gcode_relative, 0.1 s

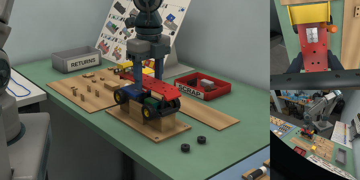R 156 -396 111, 0 0 -100, 53 -85 -1, 57. Base. Camera -752 -260 476, 92 -10 -39, -11 -99 -1

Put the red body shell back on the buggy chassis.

G91 G1 X0.0 Y0.0 Z-6.1 A0.0 B0.0 C0.0 S47.1
